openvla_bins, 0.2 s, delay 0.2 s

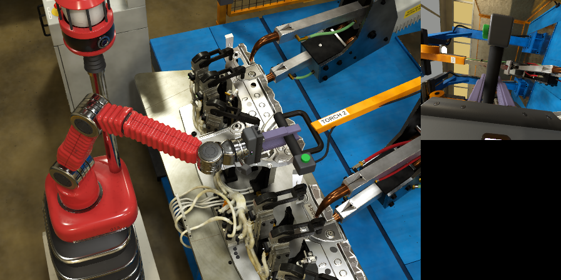R 255 -22 1776, 94 -27 21, 0 61 79, 30. Camera 2792, 1 -62 -79

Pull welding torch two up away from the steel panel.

128 122 120 128 128 128 0
